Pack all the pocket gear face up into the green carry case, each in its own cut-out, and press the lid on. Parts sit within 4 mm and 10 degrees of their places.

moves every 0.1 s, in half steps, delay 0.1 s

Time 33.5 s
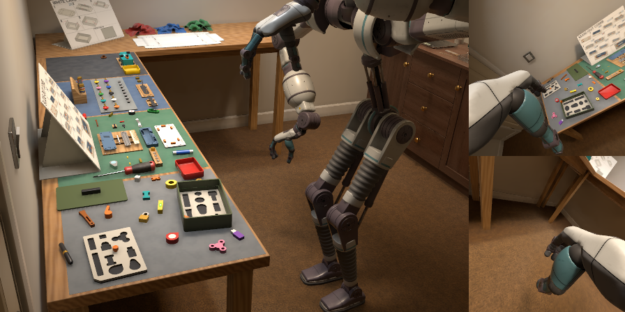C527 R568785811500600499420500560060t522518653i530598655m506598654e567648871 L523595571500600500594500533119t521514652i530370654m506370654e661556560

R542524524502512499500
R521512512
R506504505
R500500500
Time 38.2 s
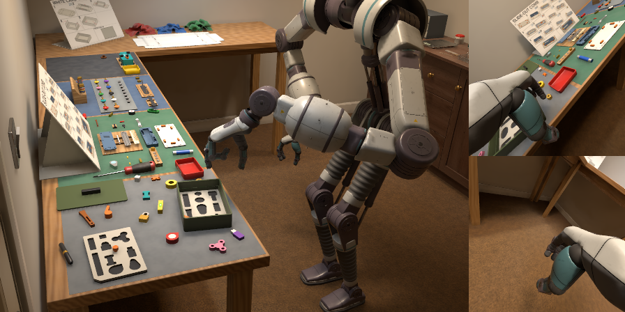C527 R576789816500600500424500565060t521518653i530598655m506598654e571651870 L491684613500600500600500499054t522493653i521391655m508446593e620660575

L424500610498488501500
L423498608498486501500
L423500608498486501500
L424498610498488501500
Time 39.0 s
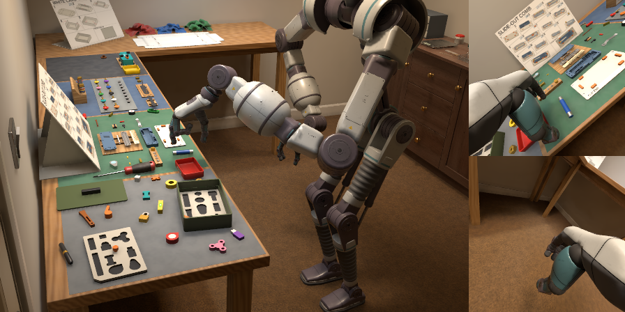C527 R576789816500600500424500565060t521518653i530598655m506598654e571651870 L462685654501600500599499516054t522493653i521391655m508446593e581674603

L474520536
L489522515
L496510505501500502500
hold
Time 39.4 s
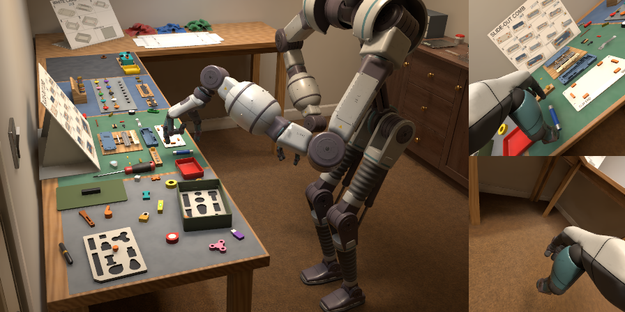C527 R576789816500600500424500565060t521518653i530598655m506598654e571651870 L457689661500600500598500518054t522493653i521391655m508446593e574677612

L500502500
hold
hold
L503518498500496500500
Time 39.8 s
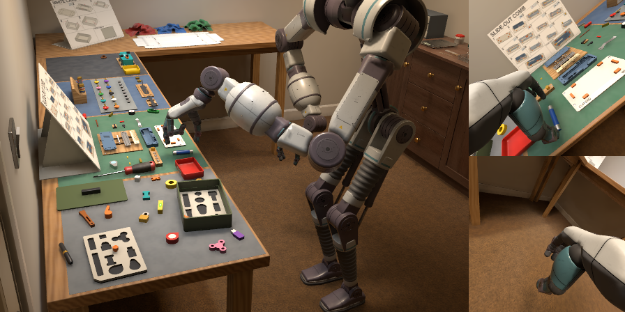C527 R576789816500600500424500565060t521518653i530598655m506598654e571651870 L457689661500600500598500518054t522493653i521391655m508446593e575677612

L505534496500494500500
L506542498500494500500
L503536498
L500526500
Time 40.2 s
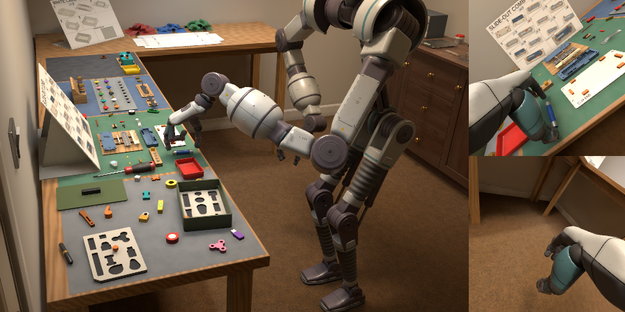C527 R576789816500600500424500565060t521518653i530598655m506598654e571651870 L458696660500600500598500522054t522493653i521391655m508446593e578680613

L500518500
L500510500
L500508500
L500502500
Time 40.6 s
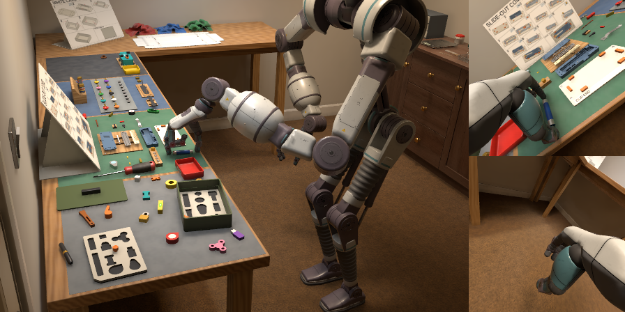C527 R576789816500600500424500565060t521518653i530598655m506598654e571651870 L458699660500600500598500522054t522493653i521391655m508446593e579680614

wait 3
L500502500
hold
L500502500
hold
L500502500
hold
hold
L500500500
L500496500
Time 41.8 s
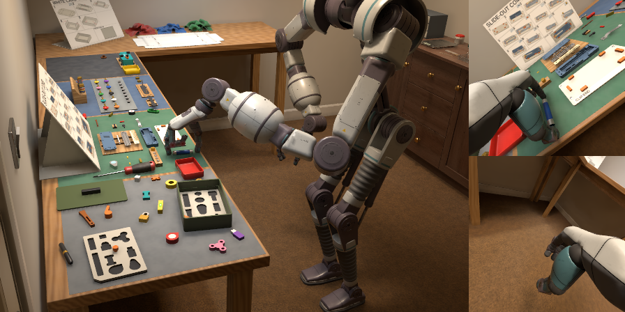C527 R576789816500600500424500565060t521518653i530598655m506598654e571651870 L458699660500600500598500522054t522493653i521391655m508446593e579681614

L498496497
L496498495
hold
hold
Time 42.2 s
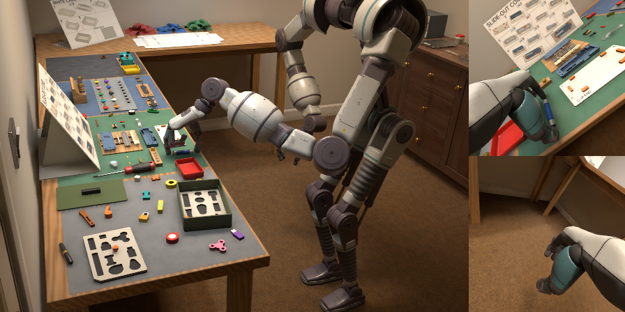C527 R576789816500600500424500565060t521518653i530598655m506598654e571651870 L457699660500600500598500522054t522493653i521391655m508446593e579680613

Lt500497500i500501500
Lt500494500i500504500
Lt500494500i500504500
Lt500494500i500504500
Lt500495500i500504500
Lt500496500i500504500
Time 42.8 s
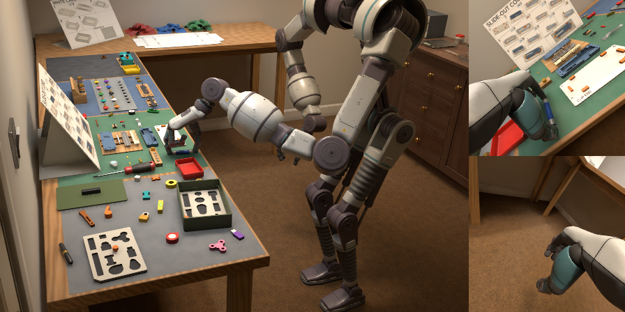C527 R576789816500600500424500565060t521518653i530598655m506598654e571651870 L457699660500600500598500522046t522487653i521395655m508446593e579680613

Lt500499500i500502500
Lt500495500i501505500m500500498
Lt500491500i501509500m500501496
hold
Lt500490499i500510499m500500496
Lm501500496
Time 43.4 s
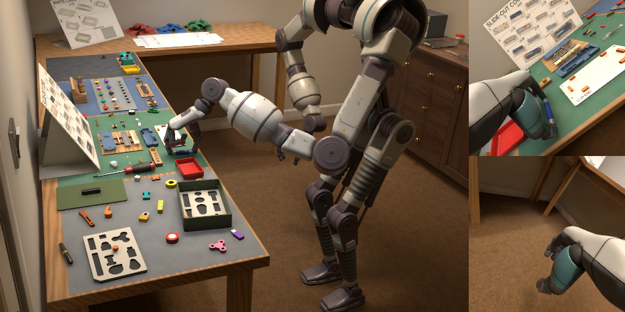C527 R576789816500600500424500565060t521518653i530598655m506598654e571651870 L457699660500600500598500522043t522485653i522397655m508446589e579680613

Lm501500496
Lm500500496
hold
Lm500500496
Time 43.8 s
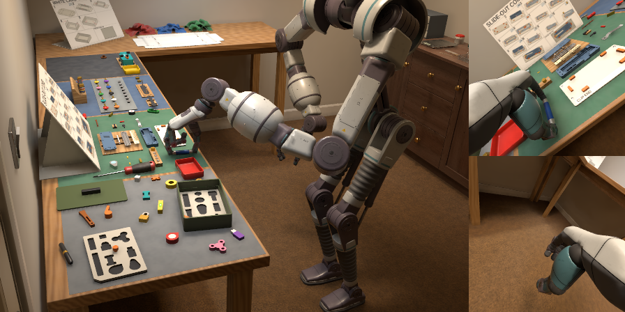C527 R576789816500600500424500565060t521518653i530598655m506598654e571651870 L457699660500600500598500522043t521485653i521397654m509446583e579680613

hold
L500498500m500499497
L500482500
L500462500
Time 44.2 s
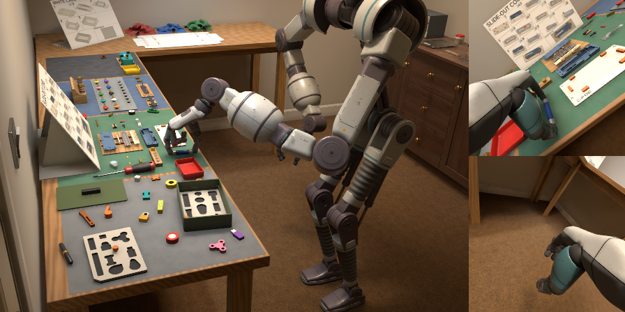C527 R576789816500600500424500565060t521518653i530598655m506598654e571651870 L457698660500600500598500522043t521485653i521397654m509445580e579680613

L500444500e477480489
L500438500
L499446498
L500466500
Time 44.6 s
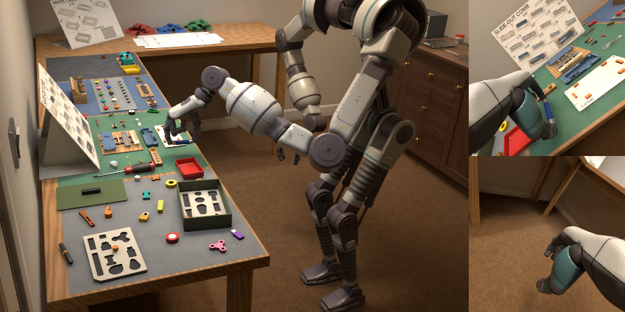C527 R576789816500600500424500565060t521518653i530598655m506598654e571651870 L457686660500600500598500522043t521485653i521397654m509445580e574676612

L500482500
hold
L500498500
hold
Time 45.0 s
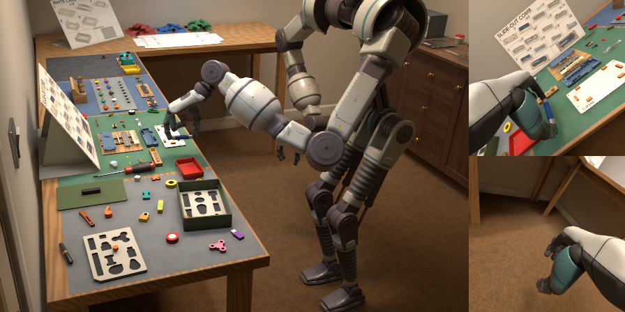C527 R576789816500600500424500565060t521518653i530598655m506598654e571652870 L457684660500600500598500522043t521485653i521397654m509445580e573676612

hold
Le497486485
Le493464460
L498498497e490446443
Le488440439
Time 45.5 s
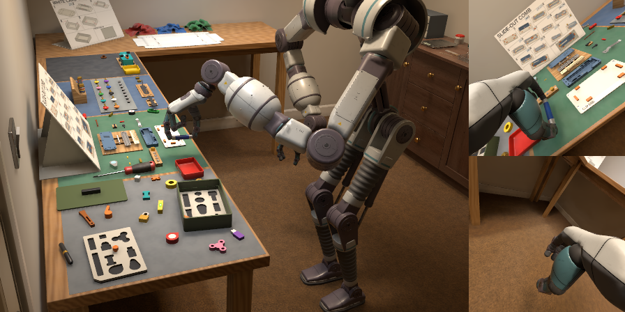C527 R576789816500600500424500565060t521518653i530598655m506598654e571651870 L457684660500600499598500522043t521485653i521397654m509445580e572670605

L500500497e488438442
Le487436445
Le488434449
L500500497e486432453
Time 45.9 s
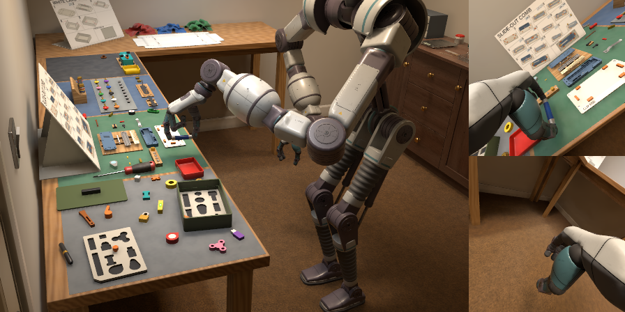C527 R576789816500600500424500565060t521518653i530598655m506598654e571651870 L457684660500600499598500522043t521485653i521397654m509445580e569656594

Le487432458
Le484432462
Le484430467
L499498498e483428470
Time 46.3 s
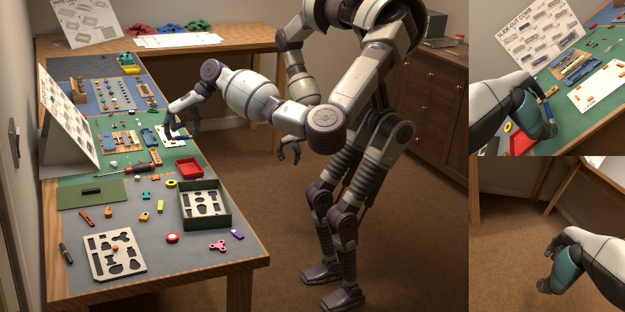C527 R576789816500600500424500565060t521518653i530598655m506598654e571652870 L457684660500600500598500521043t521485653i521397654m509445580e566642586

Le484428475
L500500497e483428477
Le483428480
L500498497e483428483
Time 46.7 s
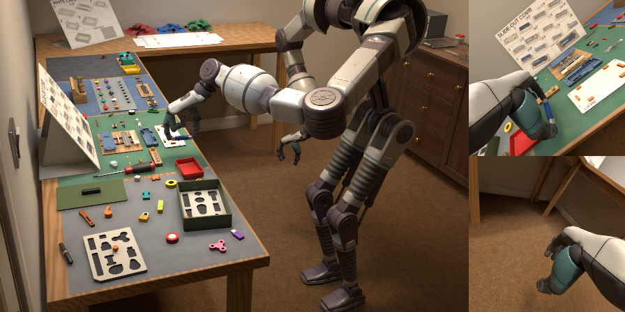C527 R576789816500600500424500565060t521518653i530598655m506598654e571651870 L457684660500600500598500521043t521485653i521397654m509445580e564631582

L499498498500498500500e482426489
L499498498e481426491
Le481426494
L502500499e482428496
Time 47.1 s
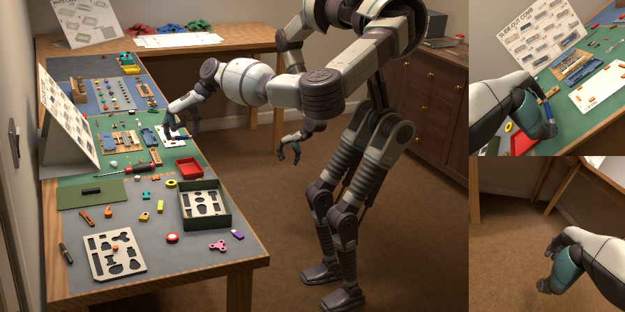C527 R576789816500600500424500565060t521518653i530598655m506598654e571651870 L457684660500600500598500522043t521485653i521397654m509445580e560616579

L499496498e483424500
L499496498e482424506
Le481424509
Le479426513
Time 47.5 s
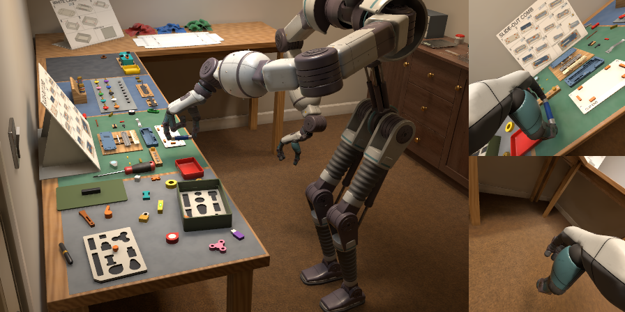C527 R576789816500600500424500565060t521518653i530598655m506598654e571651870 L457684660500600500598500522043t521485653i521397654m509445580e555597580

L500498500e479426515
L499496498e480424517
L500498497500500500500e479424523
L499498498e486444518
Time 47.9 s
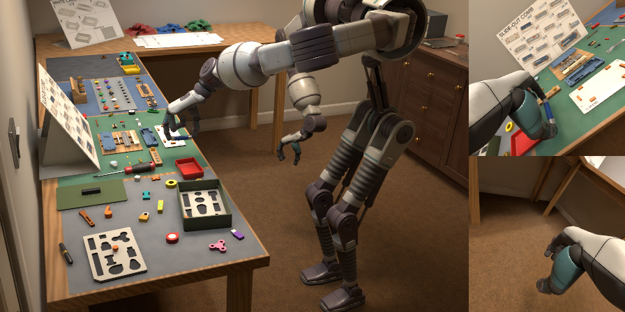C527 R576789816500600500424500565060t521518653i530598655m506598654e571652871 L458684660500600500598500522043t521485653i521397654m509445580e551582584

Le494472509
L500500500
hold
hold
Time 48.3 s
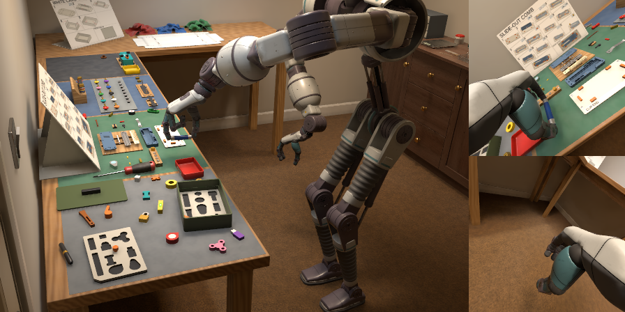C527 R576789816500600500424500565060t521518653i530598655m506598654e571652870 L457684660500600500598500522043t521485653i521397654m509445580e550578585

hold
L503500478500488500500
L506500451500474500500
L509500421500460500500e522502479
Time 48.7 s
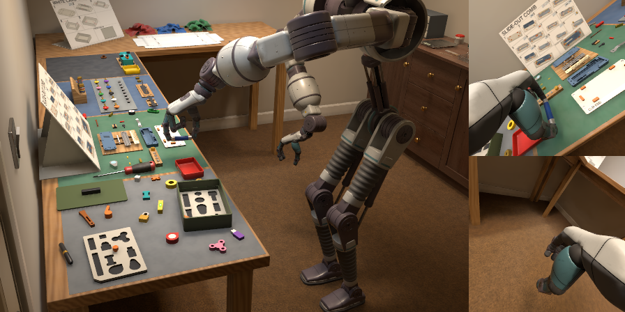C527 R576789816500600500424500565060t521518653i530598655m506598654e571652870 L458684657500600500596500527043t521485653i521397654m509445580e550578584

L511498400500450500500e527500476
L512498385498440501500e526502478
L512500377498436501500e526506478
L512498375498434501500e523506481
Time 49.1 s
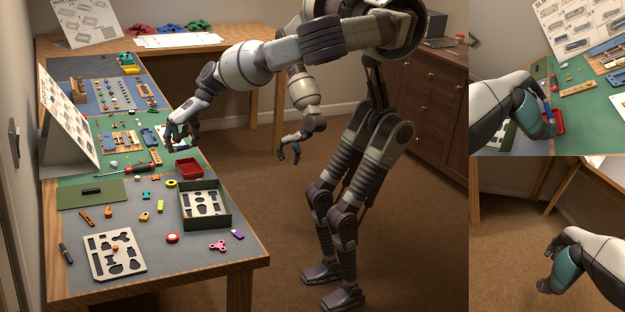C527 R576789816500600500424500565060t521518653i530598655m506598654e571651870 L460683633500600501576500565043t521485653i521397654m509445580e557579578

L516502372499432498500e521508482
L516498372499430498500e517510485
L516496372498430501500e515508489
L518502375497430500500e511510492
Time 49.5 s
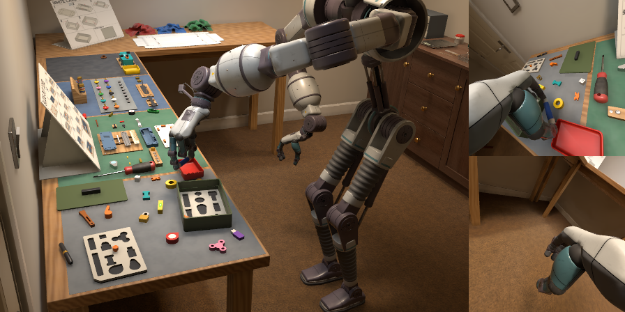C527 R576789816500600500424500565060t521518653i530598655m506598654e571652870 L464684606500600501536499593043t521485653i521397654m509445580e562582574

L518496378497430500500e506510495
L518502385499436498500e502516496
L514502398497444500500e505514496
L511502423497462500500e502510499
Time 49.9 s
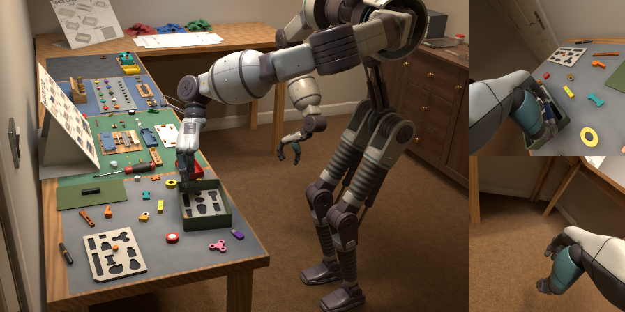C527 R576789816500600500424500565060t521518653i530598655m506598654e571652870 L467684585500600501496499600043t521485653i521397654m509445580e563584573

L508502450497478500500
L504504475
L500502490
L499500498500500500500
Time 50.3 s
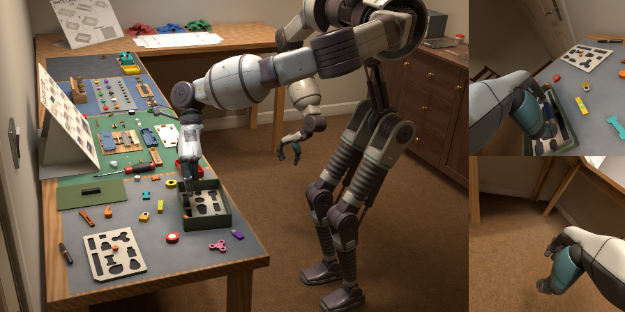C527 R576789816500600500424500565060t521518653i530598655m506598654e571651870 L468685576500600500481500598043t521485653i521397654m509445580e564586572

hold
hold
hold
L494518505500502500500
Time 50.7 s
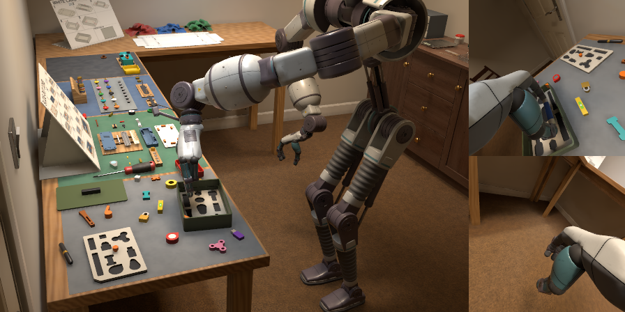C527 R576789816500600500424500565060t521518653i530598655m506598654e571651870 L468685576500600500481500598043t521485653i521397654m509445580e564586572

L490536510500506500500
L491550509
L497548502e489520508
L500538500
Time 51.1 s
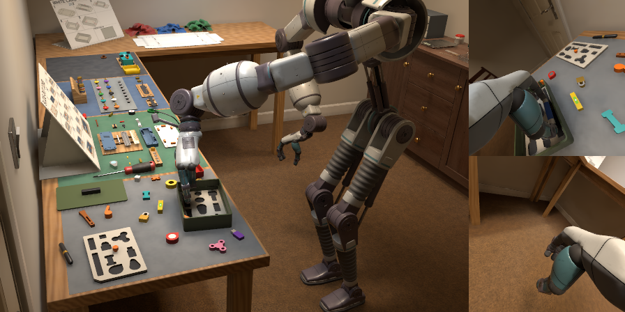C527 R576789816500600500424500565060t521518653i530598655m506598654e571651870 L466694577500600500484500599043t521485653i521397654m509445580e562590574

L500522500
L501510502
L500504500
L500502500
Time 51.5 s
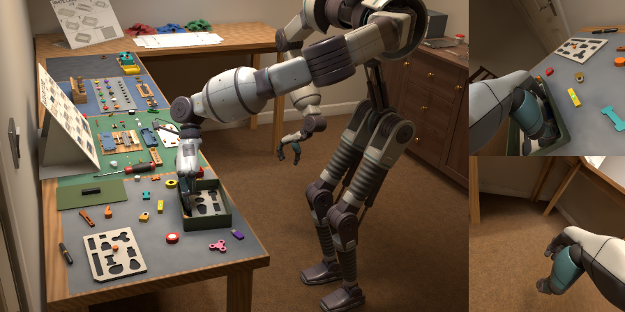C527 R576789816500600500424500565060t521518653i530598655m506598654e571651870 L467697577500600500484500599043t521485653i521397654m509445580e561592575

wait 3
L500500500
L500502500
hold
hold
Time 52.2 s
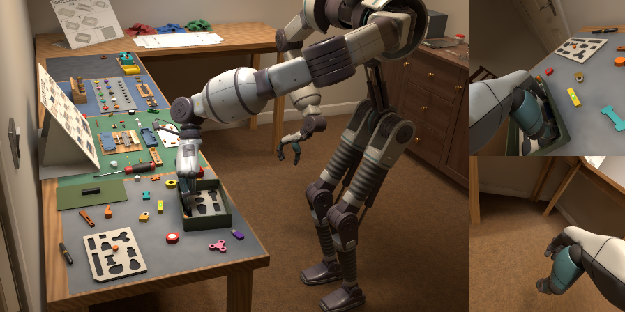C527 R576789816500600500424500565060t521518653i530598655m506598654e571651870 L467697577500600500484500599043t521485653i521397654m509445580e561592575

hold
L500502500
hold
L500504500
L500502500
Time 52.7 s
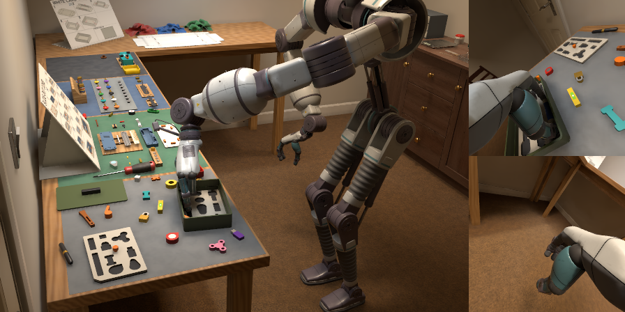C527 R576789816500600500424500565060t521518653i530598655m506598654e571651870 L467698577500600500484500599043t521485653i521397654m509445580e561592575

hold
hold
hold
L500504500
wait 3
L500500500
L500498500
L502498499
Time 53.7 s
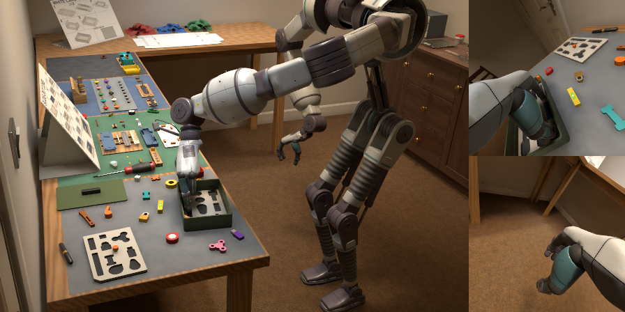C527 R576789816500600500424500565060t521518653i530598655m506598654e571651870 L467698577500600500484500599043t521485653i521397654m509445580e561592575

L503498500500498500500
L503500500
hold
L500502500
L500502500
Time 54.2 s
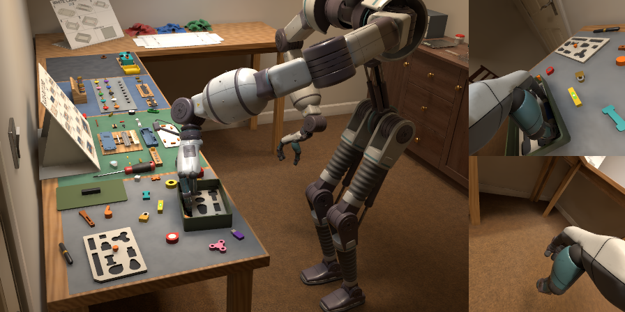C527 R576789816500600500424500565060t521518653i530598655m506598654e571651870 L467698577500600500483500599043t521485653i521397654m509445580e561592575

hold
L500502500
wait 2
Lt500495500i501505500
Lt501500500i500501500
Lt500501500i500499500
hold
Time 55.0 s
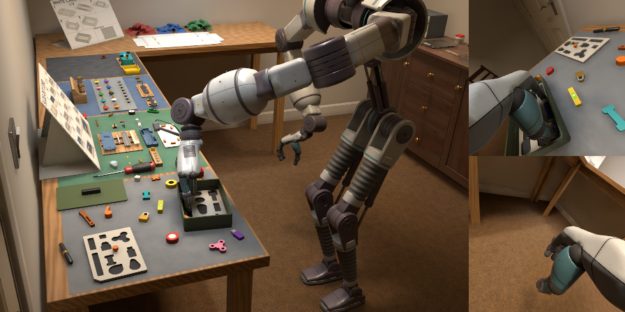C527 R576789816500600500424500565060t521518653i530598655m506598654e571651870 L467698577500600500483500599045t522486653i521397654m509445580e561593575

Lt500501500i500499500
Li500499500
Lt500504500i500496500
Lt500503500i500497500
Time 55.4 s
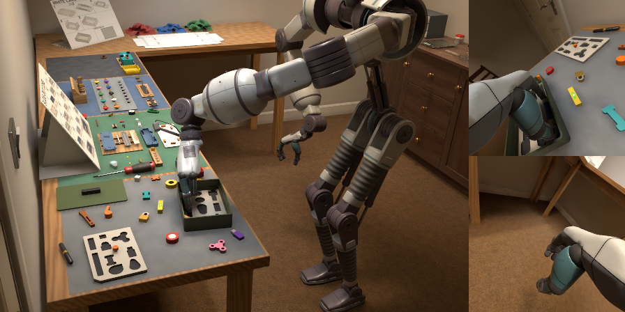C527 R576789816500600500424500565060t521518653i530598655m506598654e571651870 L467698577500600500483500599047t522487653i521395654m509445580e561593575

Li500499500m500500501
Lt500503500
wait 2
Lt499504500
hold
